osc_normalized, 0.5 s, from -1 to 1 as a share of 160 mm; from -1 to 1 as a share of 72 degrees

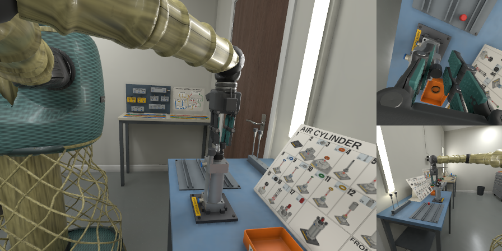R 660 -364 220, 0 0 -100, 100 8 0, 26. Base. Camera 471 -862 376, 16 96 -22, 99 -15 6

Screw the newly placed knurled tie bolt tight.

[-0.072, -0.036, 0.001, -0.001, 0.004, 0.593, 0.54, 0.000, 0.000, 0.000]
